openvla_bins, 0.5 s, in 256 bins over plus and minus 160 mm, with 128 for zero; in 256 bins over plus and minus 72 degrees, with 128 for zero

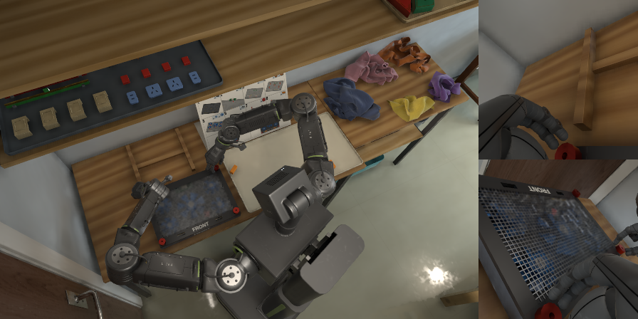R -97 29 1459, -3 46 89, -69 64 -35, 35, tips 12 16 105, 20 63 105, 5 63 105, -8 34 55, -18 33 50. L -378 141 1386, -4 47 88, 88 43 -19, 35, tips 13 -15 105, 20 -63 106, 5 -63 105, -8 -34 56, -18 -33 50. Base. Camera 1362, 4 -47 -88

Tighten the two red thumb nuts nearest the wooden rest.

128 128 128 130 104 84 110 128 128 128 128 128 128 128 128 128 128 128 128 128 128 128 128 128 128 130 108 90 112 128 128 128 128 128 128 128 128 128 128 128 128 128 128 128 128 128 128
